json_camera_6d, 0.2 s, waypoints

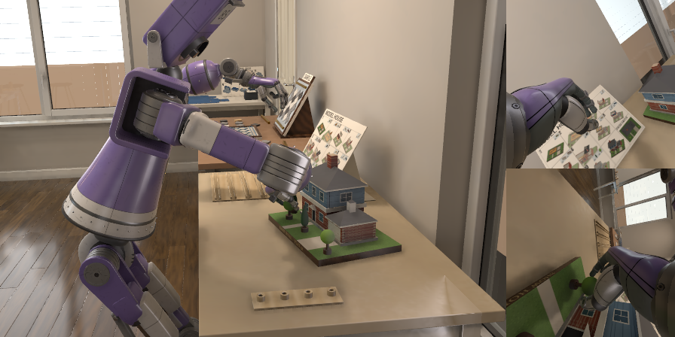R 109 112 1563, 51 63 59, -63 -19 75, 30, tips 15 16 124, 15 78 125, 6 43 69, -10 42 61. L 89 -218 1793, 43 89 14, -87 37 33, 12, tips 14 -33 124, 23 -61 125, 6 -61 125, -10 -40 66. Base. Camera 592, -2 -96 -27
{"right": {"position": [0.109, 0.112, 1.563], "rotation": [-0.584, 0.756, -0.295, -0.629, -0.191, 0.754], "gripper": 0.030, "thumb": [0.015, 0.016, 0.124], "index": [0.015, 0.078, 0.125], "middle": [0.006, 0.043, 0.069], "ring": [-0.010, 0.042, 0.061]}, "left": {"position": [0.089, -0.218, 1.793], "rotation": [-0.243, 0.269, -0.932, -0.868, 0.369, 0.333], "gripper": 0.012, "thumb": [0.014, -0.033, 0.124], "index": [0.023, -0.061, 0.125], "middle": [0.006, -0.061, 0.125], "ring": [-0.010, -0.040, 0.066]}, "base": [0.000, 0.000, 0.000]}

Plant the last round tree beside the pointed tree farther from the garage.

{"right": {"position": [0.109, 0.112, 1.563], "rotation": [-0.584, 0.756, -0.295, -0.629, -0.191, 0.754], "gripper": 0.031, "thumb": [0.015, 0.015, 0.124], "index": [0.015, 0.079, 0.125], "middle": [0.006, 0.043, 0.074], "ring": [-0.010, 0.041, 0.065]}, "left": {"position": [0.089, -0.218, 1.793], "rotation": [-0.243, 0.269, -0.932, -0.868, 0.369, 0.333], "gripper": 0.013, "thumb": [0.015, -0.033, 0.124], "index": [0.023, -0.061, 0.125], "middle": [0.006, -0.060, 0.125], "ring": [-0.010, -0.040, 0.066]}, "base": [0.000, 0.000, 0.000]}
